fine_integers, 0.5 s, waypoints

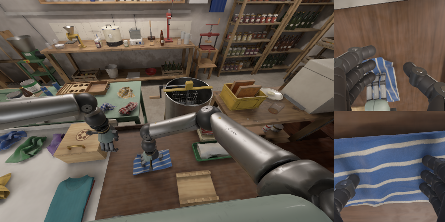R 411 58 18, 1 1 -100, -8 100 1, 91, tips 0 -54 144, 23 54 146, 0 54 146, -23 54 146. L 466 257 186, -1 0 -100, 98 -18 -1, 40, tips 0 30 145, 23 -28 147, 0 -28 147, -23 -28 147. Base. Camera 134 -7 778, 68 -8 -73, -11 -99 0
41086,5753,1756,-1248,31315,181,9078,0,-5444,14448,2303,5430,14620,0,5404,14599,-2303,5380,14599,46613,25747,18610,-24107,-20082,66,4009,0,2976,14519,2303,-2793,14688,0,-2803,14715,-2303,-2814,14703,0,0,0

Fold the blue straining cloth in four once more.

41079,5669,1472,-1241,31320,129,10326,0,-6423,14418,2303,6178,14639,0,5662,14690,-2303,5697,14677,46647,25746,18579,-24104,-20080,72,4005,0,2938,14513,2303,-2749,14681,0,-2760,14708,-2303,-2770,14696,21,-10,-2
